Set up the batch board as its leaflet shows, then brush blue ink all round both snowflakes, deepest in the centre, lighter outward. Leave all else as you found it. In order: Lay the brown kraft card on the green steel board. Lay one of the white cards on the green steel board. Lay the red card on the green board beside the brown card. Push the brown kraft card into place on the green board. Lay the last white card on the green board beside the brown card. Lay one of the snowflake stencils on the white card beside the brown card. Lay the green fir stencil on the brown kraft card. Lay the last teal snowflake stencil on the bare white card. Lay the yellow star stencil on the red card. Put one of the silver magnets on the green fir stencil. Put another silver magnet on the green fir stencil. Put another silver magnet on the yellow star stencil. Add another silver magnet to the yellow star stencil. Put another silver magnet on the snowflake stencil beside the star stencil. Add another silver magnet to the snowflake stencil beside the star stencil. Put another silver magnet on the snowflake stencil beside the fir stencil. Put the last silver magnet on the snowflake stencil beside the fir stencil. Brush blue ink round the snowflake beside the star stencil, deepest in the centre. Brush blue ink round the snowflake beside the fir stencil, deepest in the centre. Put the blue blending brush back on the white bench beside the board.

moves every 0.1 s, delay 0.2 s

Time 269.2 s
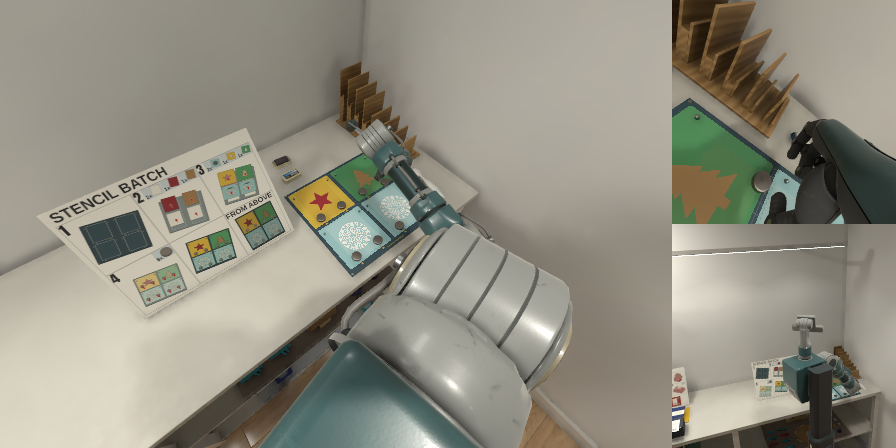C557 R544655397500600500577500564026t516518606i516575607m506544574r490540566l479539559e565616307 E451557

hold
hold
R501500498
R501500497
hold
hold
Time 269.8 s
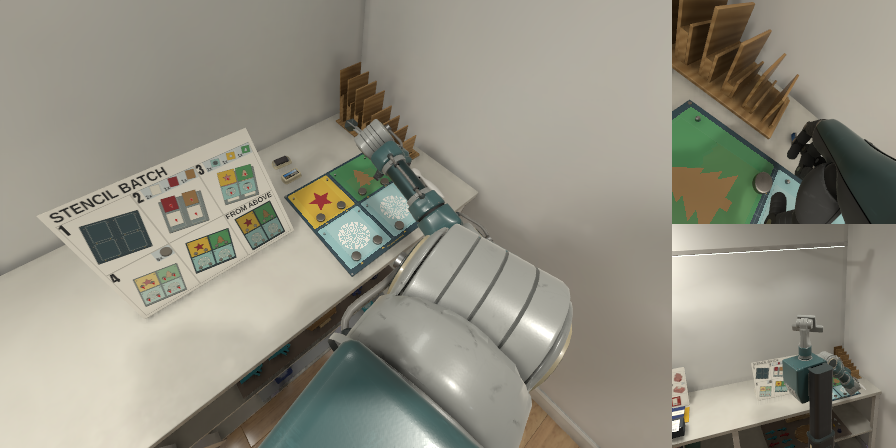C557 R544656397500600500577500563026t516518606i516575607m506544574r490540566l479539559e564616308 E451557

hold
R499510499e500499501
R499520500
R499524500
R499520500
R500517499
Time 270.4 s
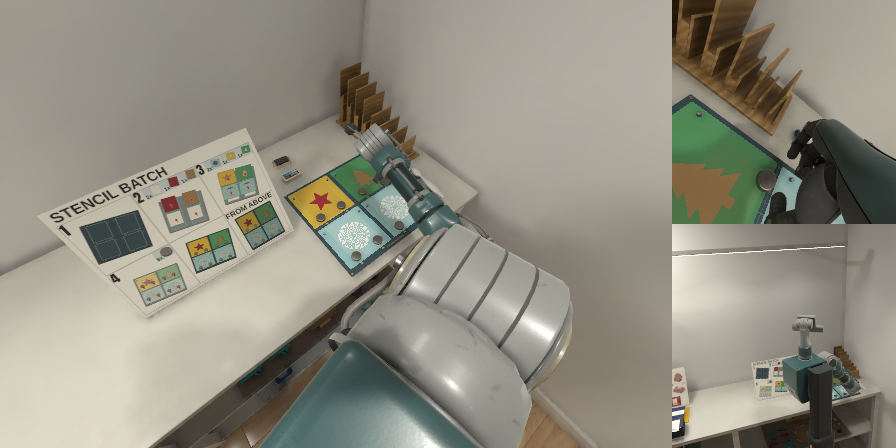C557 R543660397500600500577500563026t516518606i516575607m506544574r490540566l479539559e564616307 E451557

R500513499
R500508498
hold
hold
hold
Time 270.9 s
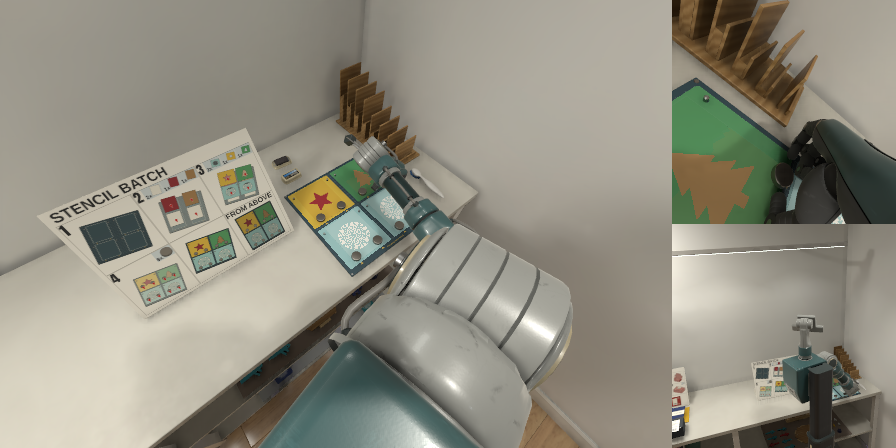C557 R543668397500600500577500563026t516518606i516575607m506544574r490540566l479539559e562618306 E451557

R500500499
hold
R500500499
hold
hold
R500501499
R500502499
hold
Ri500501501
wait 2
Rt501504501i501496501
Rt501504500
Ri500495500
Rt500503500i500495500
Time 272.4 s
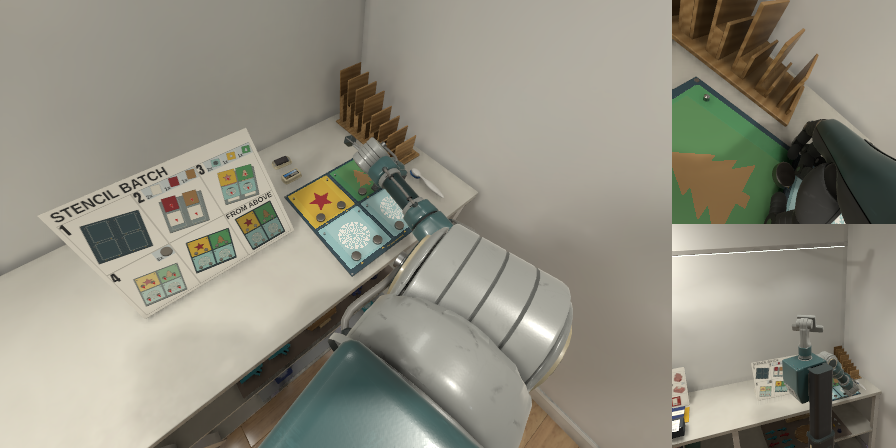C557 R543668398500600500577500563025t516519606i517575607m506544574r490540566l479539559e561618306 E451557

hold
Rt500500501i500496501
Rt500496501i501496501
Rt500496500i501496500
Ri501495500
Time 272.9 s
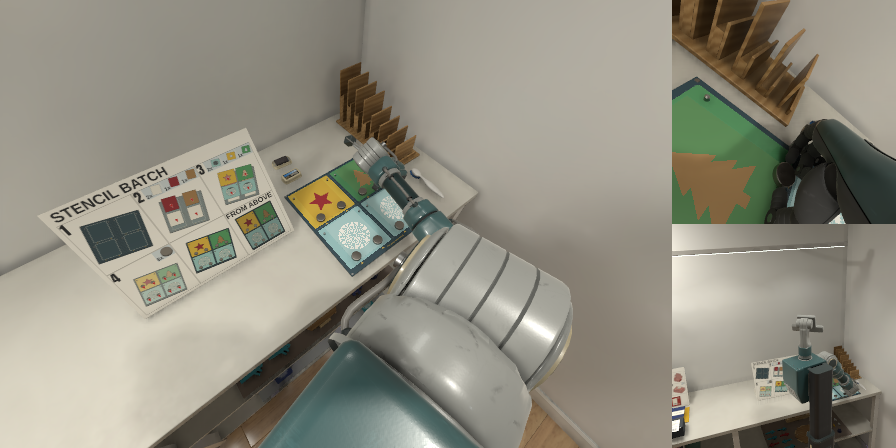C557 R543668398500600500577500563018t517523606i517568607m506544574r490540566l479539559e561618306 E451557

Rt499500500i499500500
Rt500505500i500497499m500500499r500500499l500500499
Rt501509498i501494497m500500497r500500497l500500497
Rt501510497i502491496
Rt501507498m500500497r500500497l501500497
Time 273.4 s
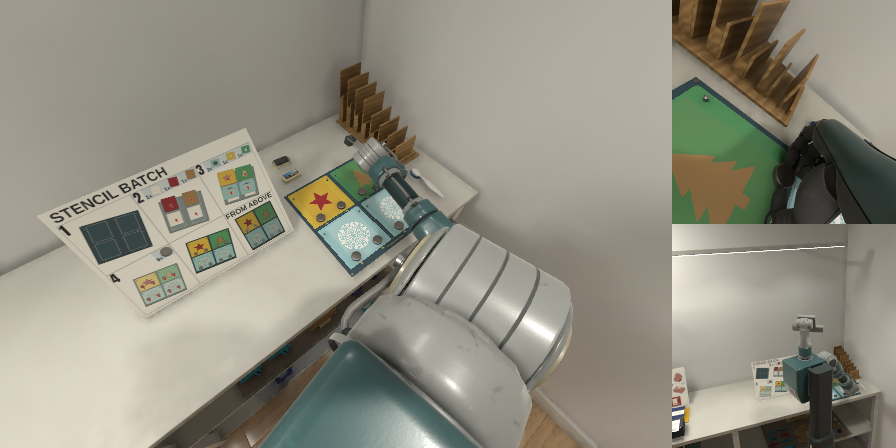C557 R543668398500600500577500563016t516523606i518565607m506544574r490540565l479539559e561618306 E451557

Rt501508498i502490497m500500497r500500497l501501497
Rm500500497
Ri501489496m500500497r500500497l500500498
Rm500500497r500501497l500500498
hold
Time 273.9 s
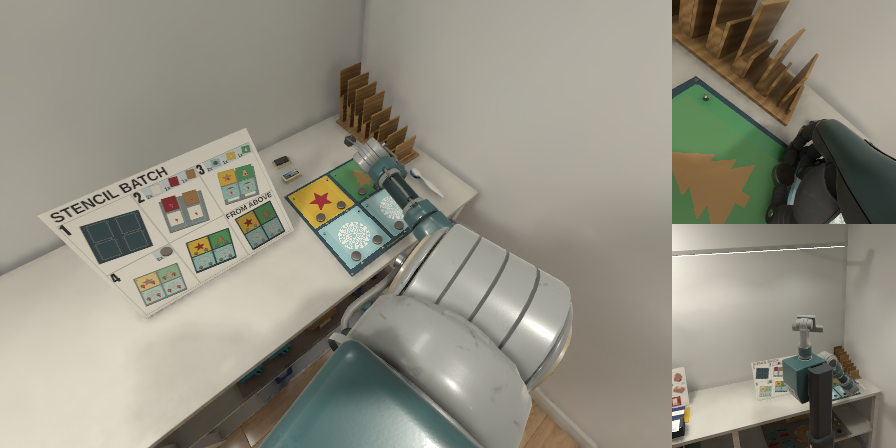C557 R543668398500600500577500563012t517527606i519565608m506544569r490540561l479540554e561618306 E451557

Rm500500497r500501498l500501498
hold
R500501498
R500498498m500501498r499501499l500501499
R500494498
R500490499
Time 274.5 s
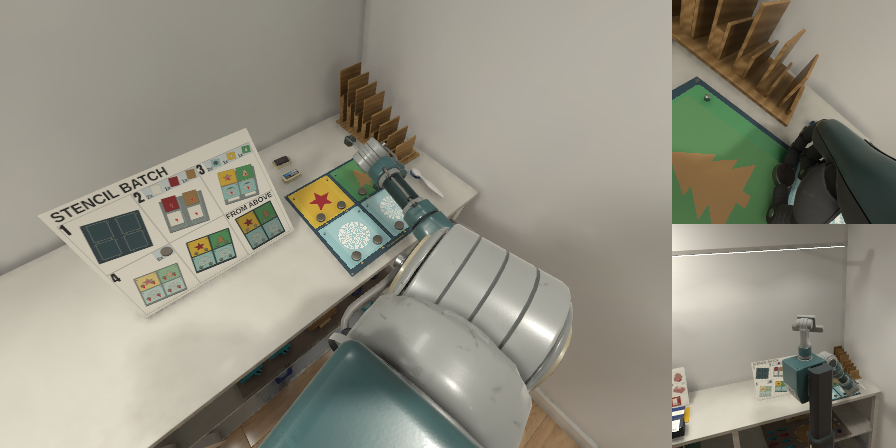C557 R543668398500600500577500564012t517527606i518565608m506544564r490541557l479541552e562618306 E451557

R499485500i502488494r500501499
R495486502
R493490505
R494494504
hold
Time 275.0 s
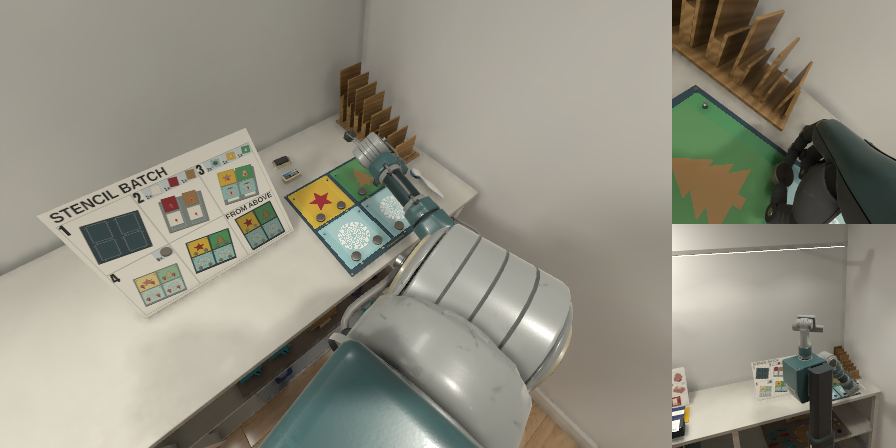C557 R542664398500600500577500563013t518527607i518564608m506545563r490542556l478541551e562617307 E451557

hold
hold
hold
R499505499
R499511499t498507497i502489495r500501500
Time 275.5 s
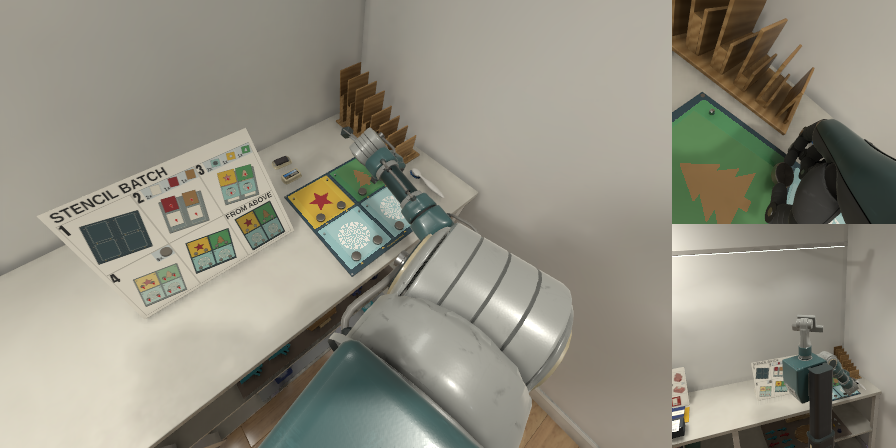C557 R541663399500600500577500563013t518527607i518564608m506545563r490542556l478541551e560617308 E451557

R499513499
R500509499
R500505499
hold
hold
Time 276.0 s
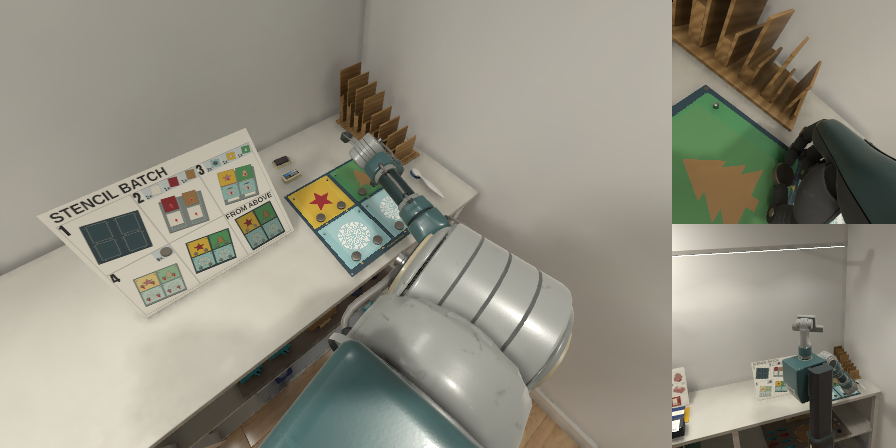C557 R541667399500600500577500563012t517527607i518564608m506545563r490543556l478541551e559618308 E451557

R500499498
hold
Rt500503499i501494498
Rt501500500i500499500
Rt500499500i500501500
Rt500498500i500502500
Rt499497499i500502499
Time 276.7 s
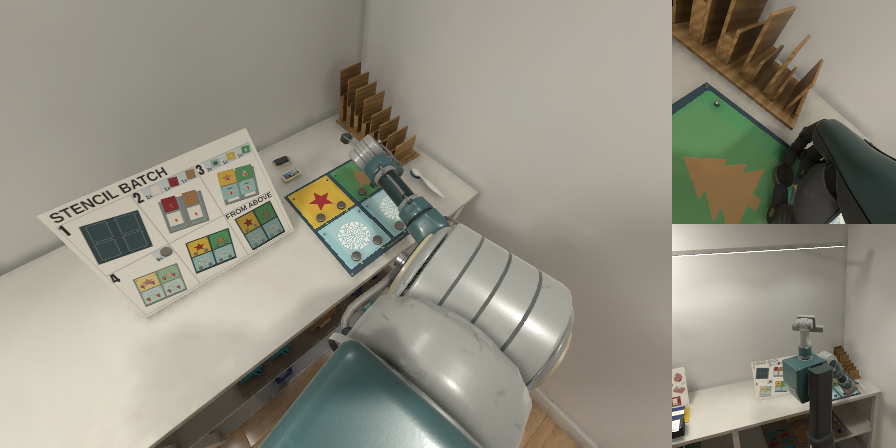C557 R541668399500600500577500563013t517527608i517565609m506545563r490543556l478541551e559618308 E451557

Rt499497499i500502499
Rt499492500i499508499m500499504r500498503l500500502
Rt500494500i499508500m500498507r500497504l500499503
Rt500497500m500498508r500498507l501498506
Rm500500506
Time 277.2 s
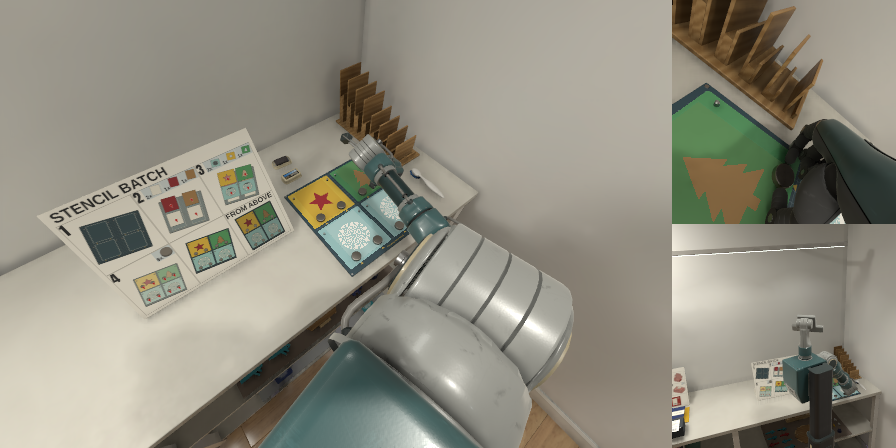C557 R541668399500600500577500563020t516522607i517569608m506544564r490543557l478541551e559618308 E451557

R500492499m500501504r500500504l500500503
R500479499m500501503r500500502l500500502
R500469499r500500502l500500502e507492507
R500468498e507492508
R500476498r500500501
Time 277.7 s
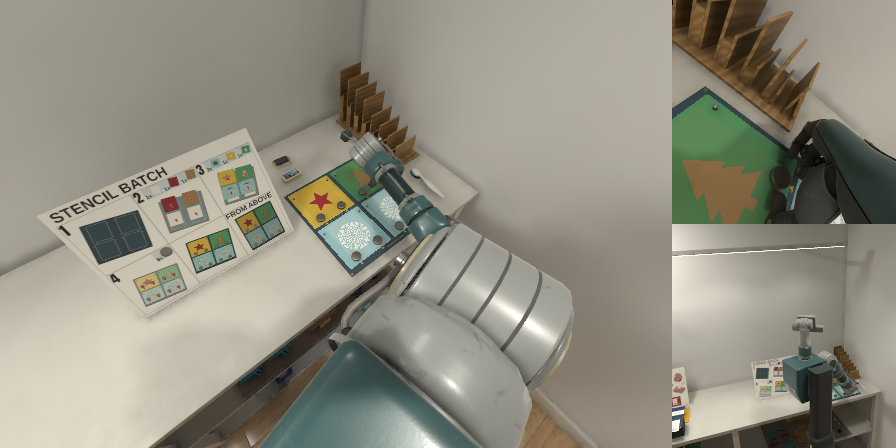C557 R541664399500600500577500563026t516519607i516575608m506544573r490540564l478540557e560617308 E451557

hold
hold
hold
R500499499
hold
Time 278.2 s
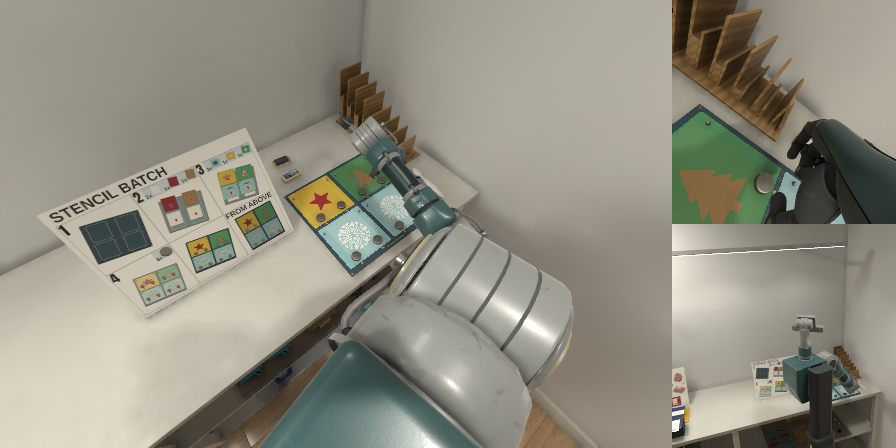C557 R541655399500600500577500563026t516519607i516575608m506544574r490540566l478540559e562615310 E451557

Rt501498503i500503505m500500504
Rt502491512i501513514m499502521
Rt503480517i503523516m498523542
Rt497475512i505524510m500555544
Rt498480505i505512503m501553528
Rt498488500i505504500m502536509
Rt500495499i503502499m501517500
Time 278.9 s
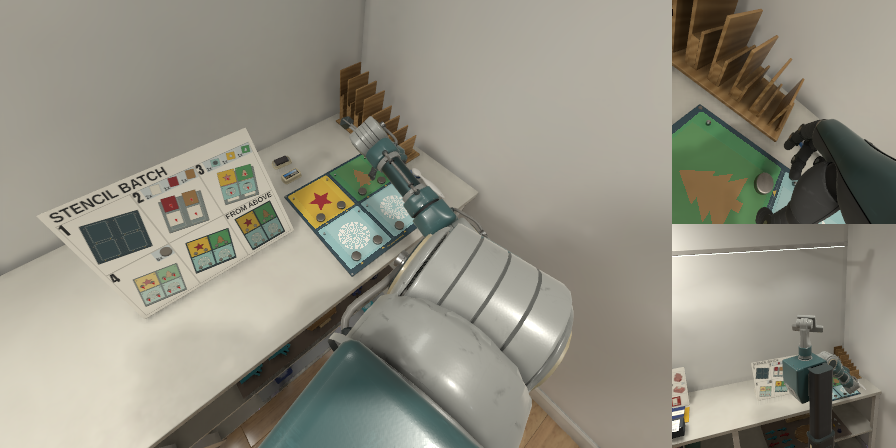C557 R541655399500600500577500563068t518500624i519600625m504566617r490540566l478540559e562615310 E451557

hold
hold
hold
hold
hold
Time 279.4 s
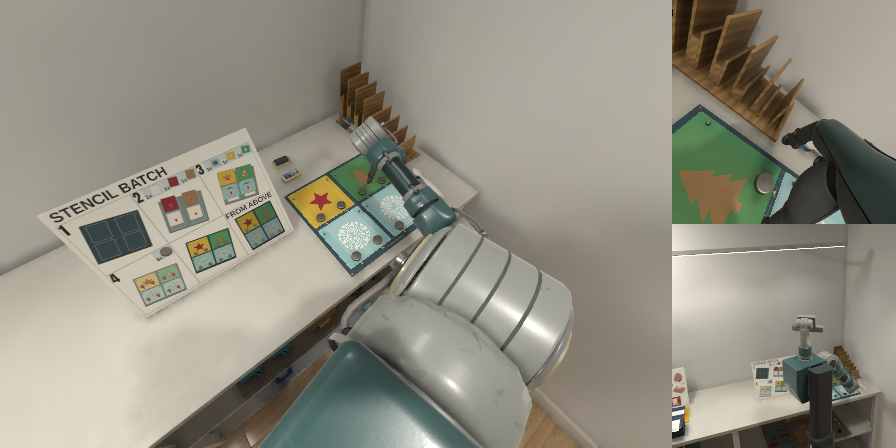C557 R541655399500600500577500563096t516488623i523601626m506606625r490540566l478540559e562615310 E451557

R512497502501501500500t499506502i500501500m500499500
R524496505502501501500t499512502i500496500m500493500
R539494508503501503500t500515501i500491500m500488500
R545493509504501504500t500511500i500490500m500488500
R548492511505502503500t500509499i501491499m500488500
R544493510504502502500t500510500i501490500m500488500e518490496
R535494508503501502500t500507500i500490500m500488500
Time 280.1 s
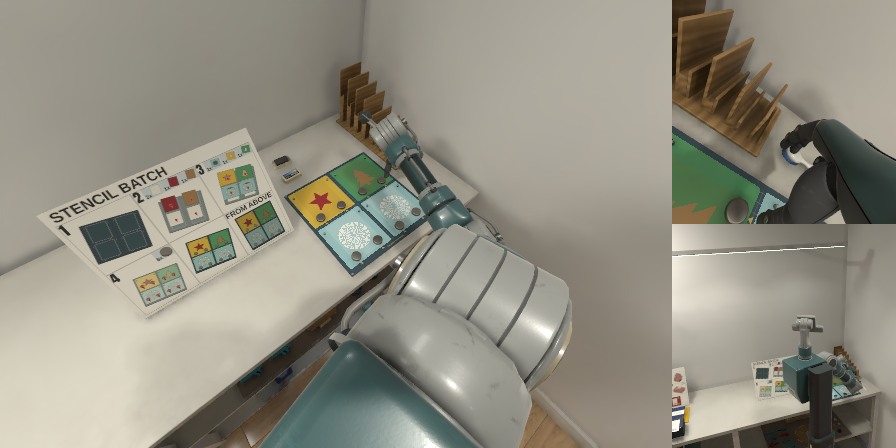C557 R554653403496600503578501562076t515503625i523593626m506595625r490540566l478540559e568613308 E451557

R526495505503501502500t500506500i500495500m500494500
R514497502i500496500m500495500
Rt500503500i500496500m500496500
Rt500499500i500499500m500499500
Rt500506499i500497499m500497499r500500499
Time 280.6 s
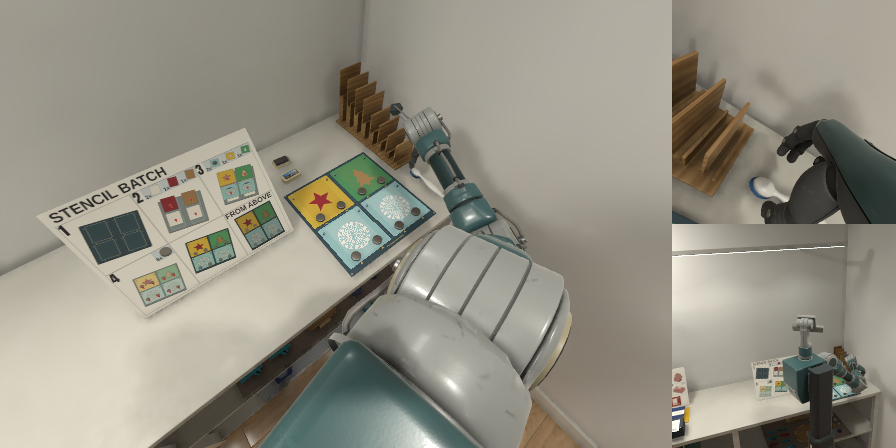C557 R570651407493599509580500560054t515513624i524581626m506581625r490540566l478540559e574610306 E451557

Rt500501500i500499500m500499500r500500501
Rt500504500i500497500m500497500r500500501
Rt500499500i500500501m500500501
Ri500501500
Rt500499500i500501500m500501500
hold
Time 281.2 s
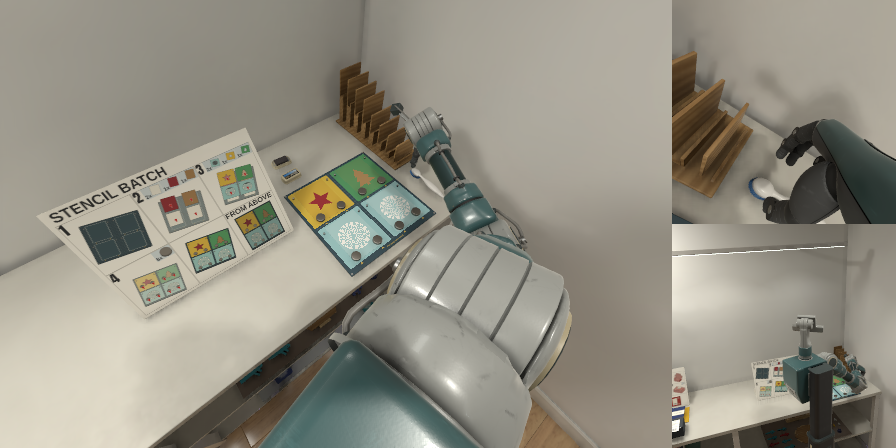C557 R570651407493599509580500560047t515516624i524578626m506577626r490540566l478540559e574610306 E451557

hold
R500510498
R500520498500499500500
R500525497
R500521498
R499518498
R500514498
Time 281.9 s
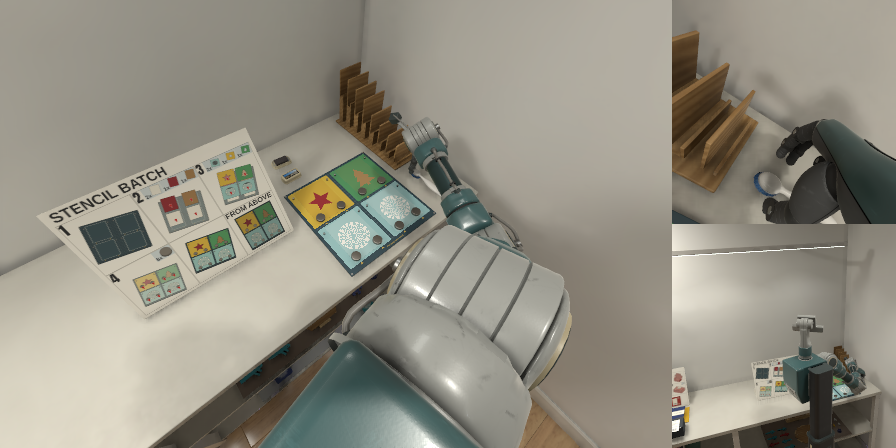C557 R570659406493599508579500561047t515516624i524578626m506578625r490540566l478540559e572612305 E451557

R500508499
hold
R499499499
hold
hold
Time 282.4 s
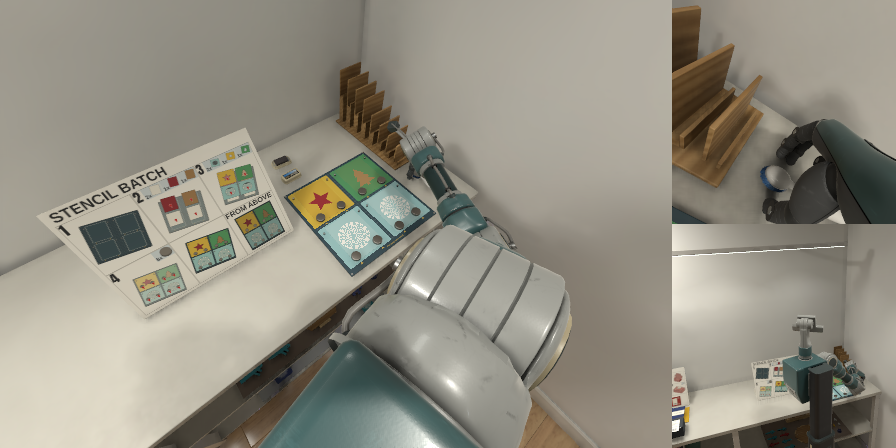C557 R570664406493599509579500561047t515516624i524578626m506578625r490540566l478540559e571613304 E451557

Rt500505500i500494500m500495500
hold
Rt500505500i500494500m500495500
Rt500504500i500494500m500495500
Rt500504500i500494500m500495500
Rt500504500i500494500m500495500
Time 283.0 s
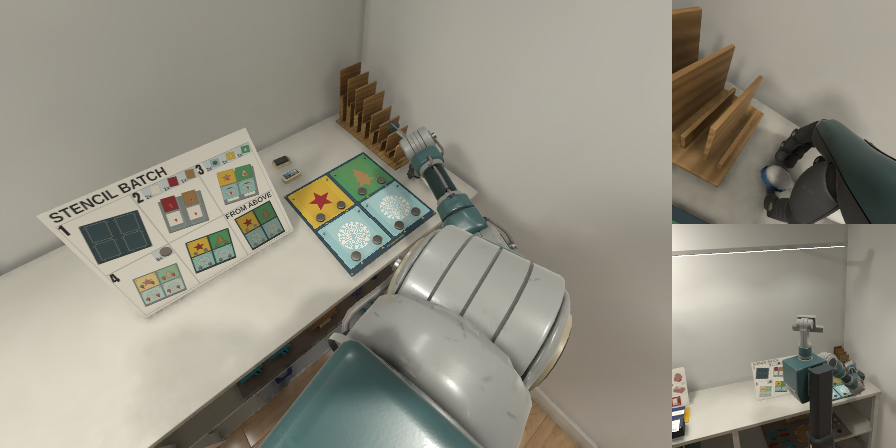C557 R570664406493599509579500561039t515520624i524573626m506573625r490540566l478540559e571613304 E451557

Rt500504500i500494500m500495500
Rt500504500i500494500m500495500
Rt500504500i500494500m500495500
Rt500504500i500493500m500495500
Rt500499500i500499499m500495500
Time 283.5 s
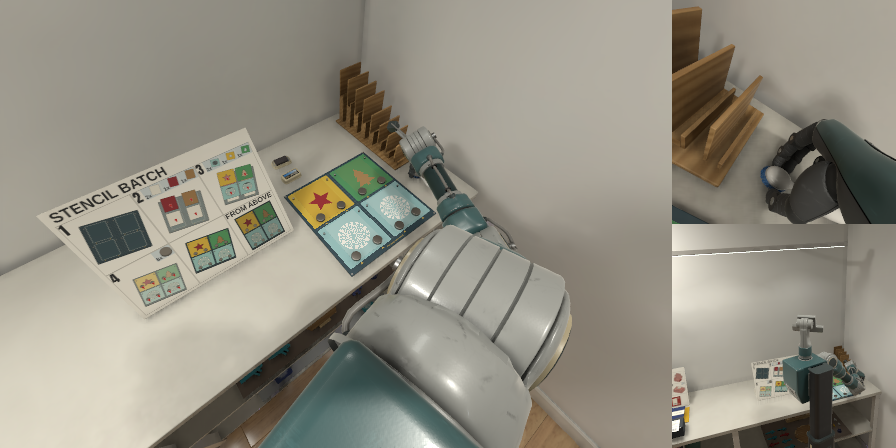C557 R570664406493599509579500561025t515525624i524564626m506566625r490540566l478540559e571613304 E451557

Rm500494500
Rt500508498i499494498m500498498r500500499
Rt501519495i498489497m500495497r500500497l501500498
Rt502523494i498488497m500494496
Rt502520495r500500497l501500497
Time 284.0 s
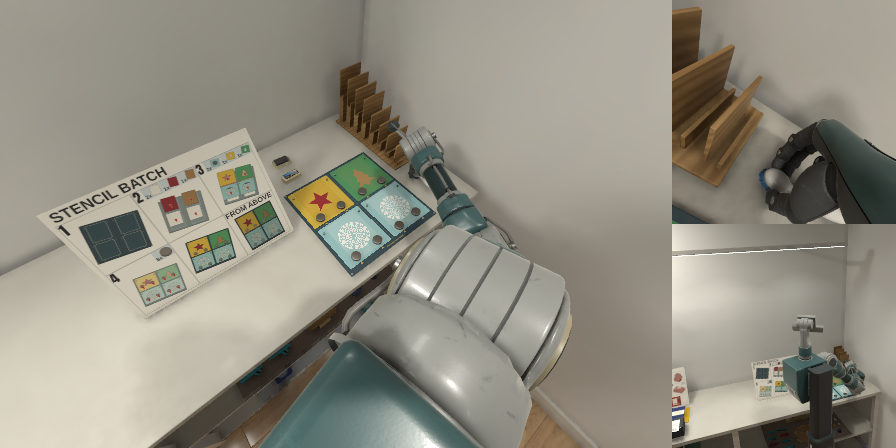C557 R570664406493599509579500561019t515525625i524560625m506559626r490540566l478540559e571613304 E451557

R500492499r500500497
R500480499i497488496m499492497r500500497l500500498
R494470498r500500497l500500498e506492505
R483468498500498500500
R467473498500496499500t504519494r500501497l500501498
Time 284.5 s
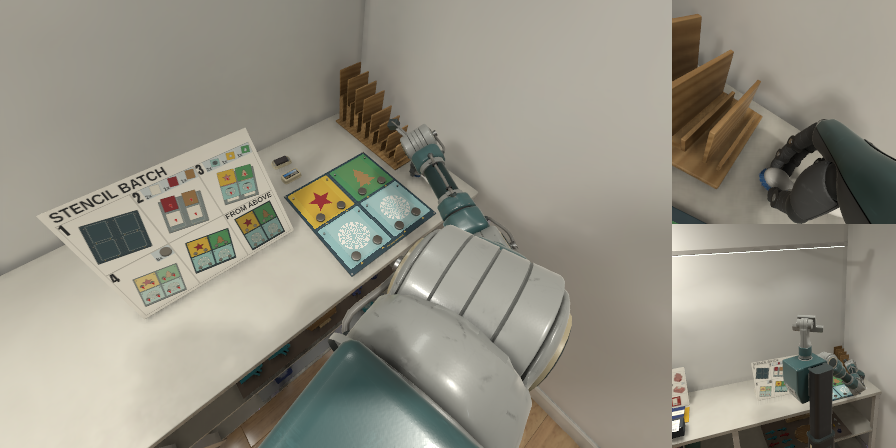C557 R570661406493599509579500561017t514528624i524559626m507560625r490540562l479540555e571613304 E451557

R452481498500495499500
R441487497499495499500
R437488497499494500500i498487495r500501498l500501498
R436487497500494500500t502521493i498486494m500492496
R437488497500494500500t502524492i497484494m500491496e474501518
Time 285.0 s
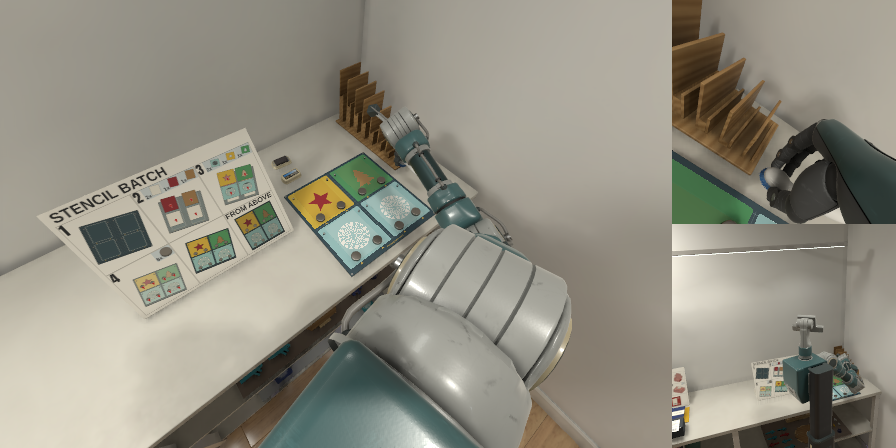C557 R555650406494599509576499565017t515528624i524560626m506560625r490541558l479541553e568612308 E451557

R437488498500493500500t502522493i497486495m500492496r499501499
R438488499500492500500t503524492i497485495m499491496
R437490500499490499500t504526491i497484494m499490495r499501499
R437492502499486499500
R437494507499482499500
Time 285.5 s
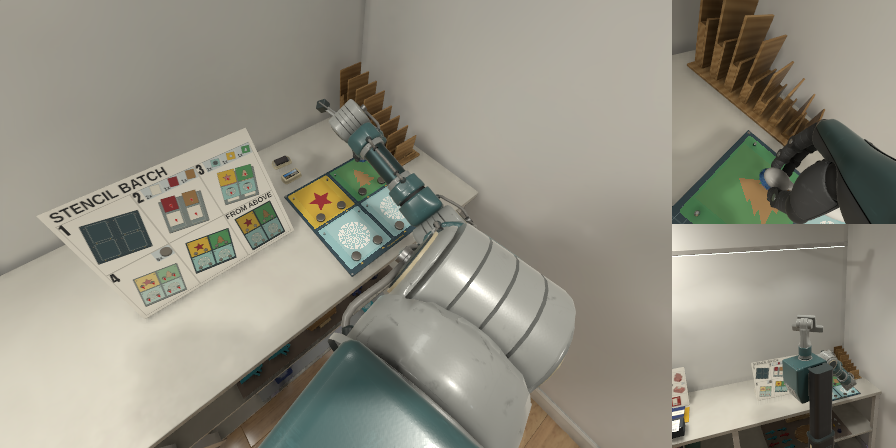C557 R520643406494600507567499574016t515528624i524559626m507559625r490542556l478542551e554613317 E451557

R439497511499477498500
R443500514499474498500
R449503515500473498500
R453504515500473498500
R454504516500472498500
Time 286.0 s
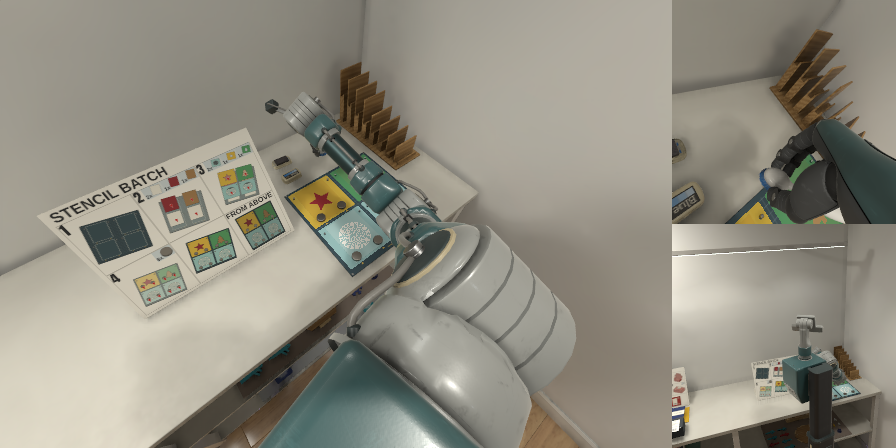C557 R489641410496600503539499592016t515528624i524559626m506559625r489543556l478542551e538611325 E451557

R456504516499473498500
R458504515499475498500
R465503512500479499500
R473502508500483499500
R484502504500489500500
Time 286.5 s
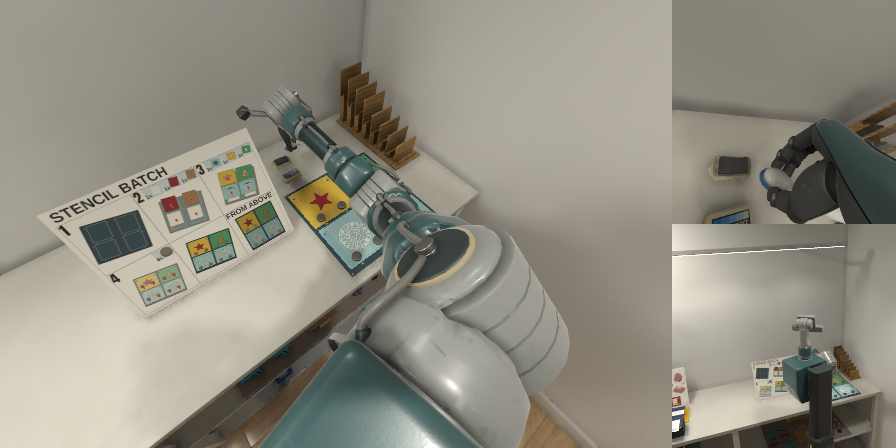C557 R466644419499600500494500600016t515528624i524559626m506559625r489543556l478542551e524604332 E451557

Ri497483493m499491496
Rt503523493i498484494m499492497
R501499499t503518495i498486495m500495498
hold
Rm500494497
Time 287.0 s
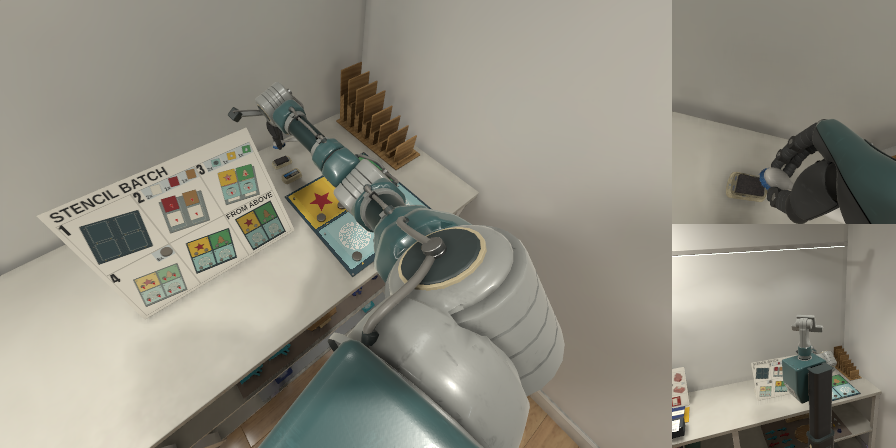C557 R458645421500600499477501597016t515528624i524559626m506559625r489543556l478542551e518600334 E451557

R500502498t503519494i497487495
R499513499
R498526499
R497530500
R498526500
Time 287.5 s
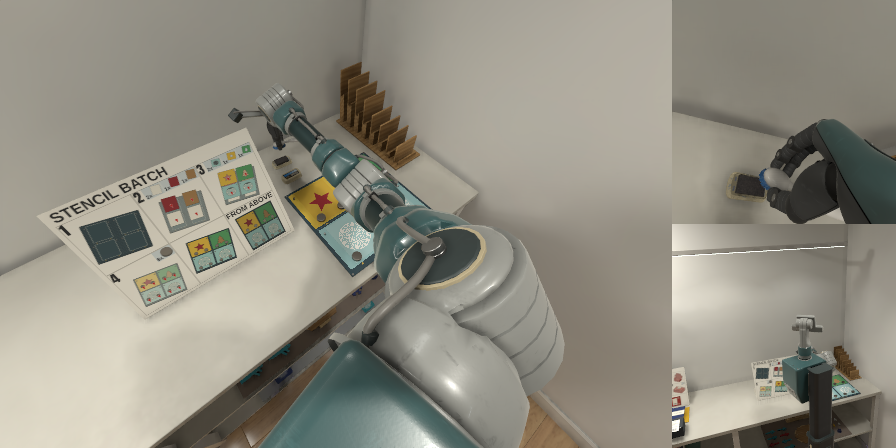C557 R458647422500600499477500597017t515528624i525559626m506559625r489543556l478542551e517601333 E451557

R499520499t503520494i497486495
R499516498t503519495i497487495m500495498
R500508498
hold
R501502498t504522493i497486494m500493497
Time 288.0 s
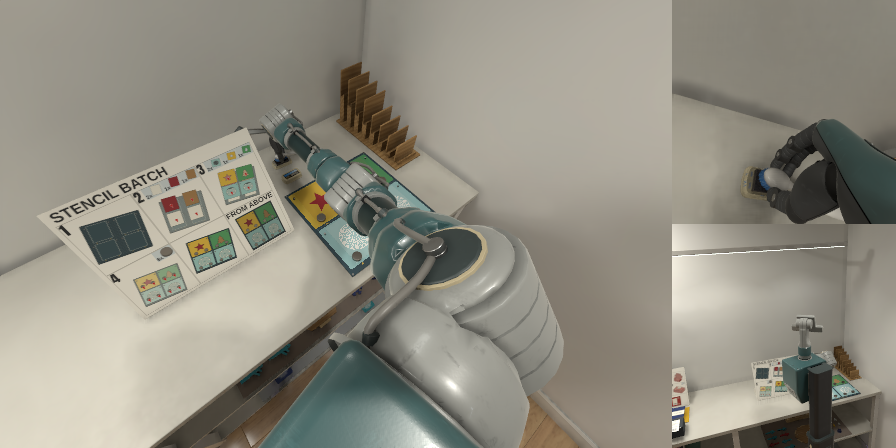C557 R457659422500600499477501597017t515528624i525559626m506560625r489543556l478542551e513601332 E451557

Rt504524492i497484493m499492496
Rt505527491i496483493m499491496
R501496498
R501487498
R506478502t504523493i497484494m500494498
R514472508t503519494i498486494m500496498
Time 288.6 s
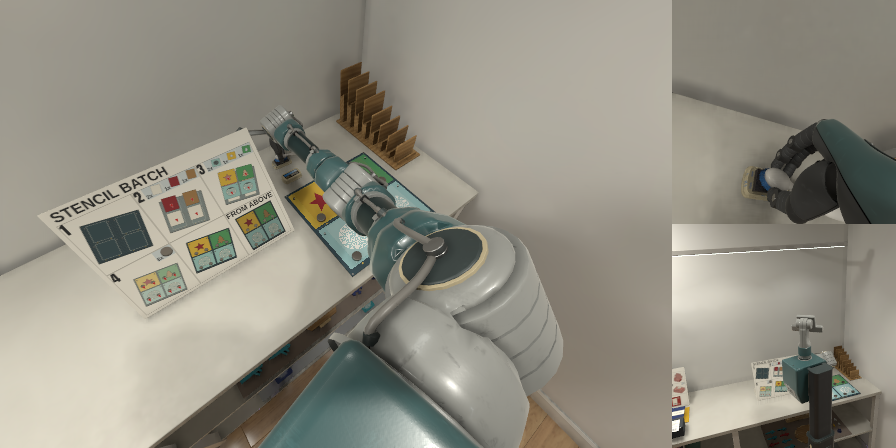C557 R457659422500600500477500597016t515528624i523559626m506559625r489543556l478542551e513601332 E451557

R527478509501499500500
R540490505500497500500e534500504
R547501488500495499500t503520494i498485495m500495498
R543501466500493500500
R535500448500492500500
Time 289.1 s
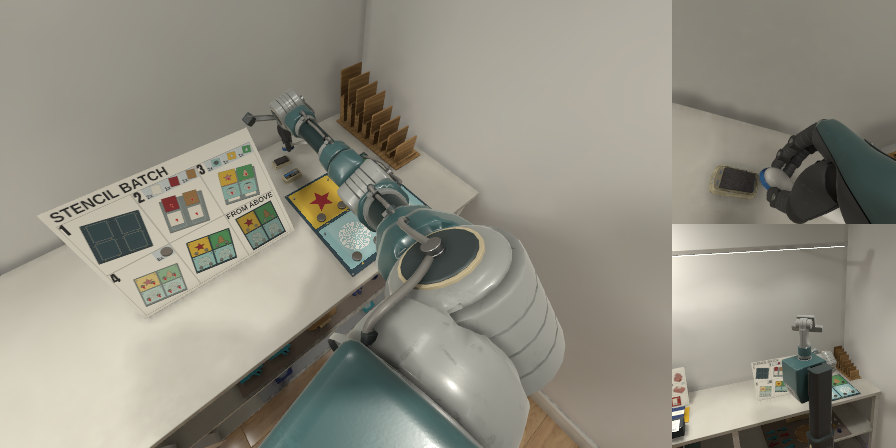C557 R467651425500600500476500597017t515528624i524559626m506559625r489543556l478542551e522601334 E451557

R532498443500492500500t503522493i496484493m500493497
R531500443499492500500t504525492i496483493m500492497
R532500443499491500500t504526491i496482492m500492496
R532500443499491500500
R532500443499492500500
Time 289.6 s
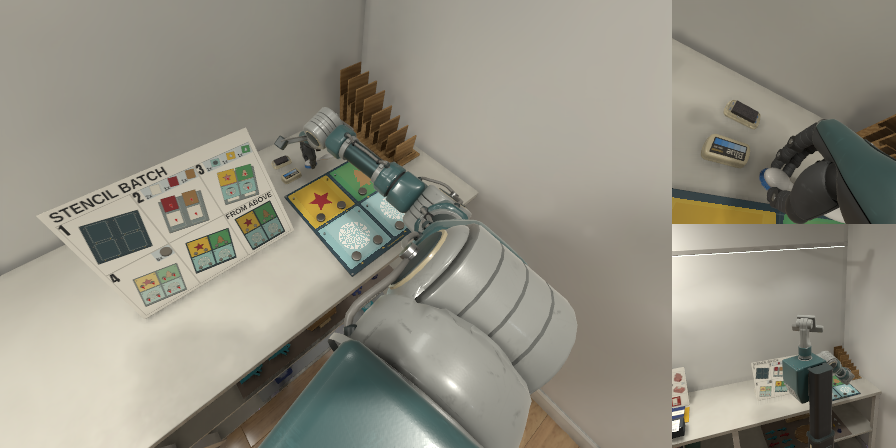C557 R485651404500600501464499593016t515528624i524559626m506559625r489543556l478542551e555608323 E451557

R532500443499492500500
R532500443499492500500
R532500443499491500500
R533501443499491500500
R532503446499492500500
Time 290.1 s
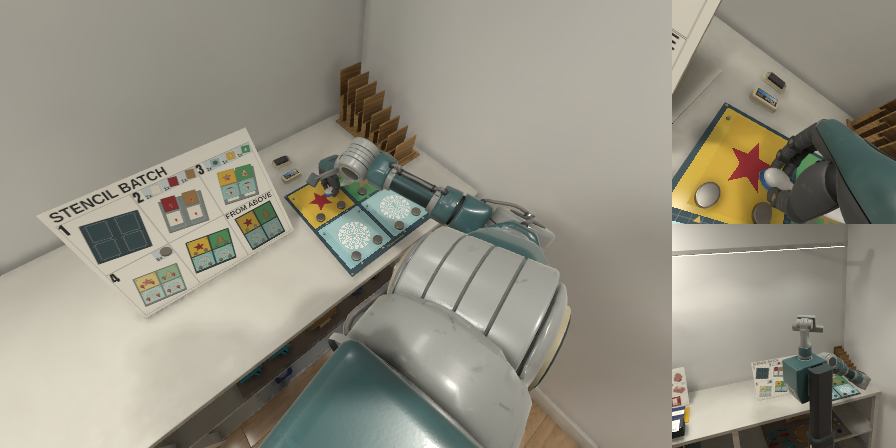C557 R501651376500600500451499587016t515528624i524559626m507559625r489543556l478542551e582603306 E451557

R529507451500493499500
R522514464500495499500
R511522481
R503525495t504519494i498486494m499496498
R499522500m499496499
